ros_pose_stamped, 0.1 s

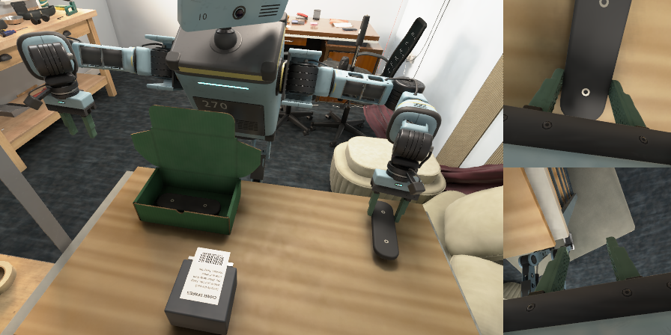R 420 -355 183, 0 -3 -100, 3 -100 3, 50. L 420 533 56, 28 -2 -96, -11 -99 -1, 60. Base. Camera 954 248 627, -74 -13 -66, -20 98 3
right_pose: {position: {x: 0.4200, y: -0.3551, z: 0.1833}, orientation: {x: 1.000, y: 0.017, z: 0.000, w: 0.017}}
right_gripper: {position: 0.0504}
left_pose: {position: {x: 0.4198, y: 0.5330, z: 0.0559}, orientation: {x: 0.989, y: -0.054, z: 0.141, w: 0.004}}
left_gripper: {position: 0.0596}
base: {forward: 0.0000, left: 0.0000, turn_left: 0.000}

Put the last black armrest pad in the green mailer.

right_pose: {position: {x: 0.4203, y: -0.3556, z: 0.1830}, orientation: {x: 1.000, y: 0.017, z: 0.000, w: 0.016}}
left_pose: {position: {x: 0.4437, y: 0.4968, z: 0.0893}, orientation: {x: 0.984, y: -0.105, z: 0.140, w: 0.011}}
left_gripper: {position: 0.0514}
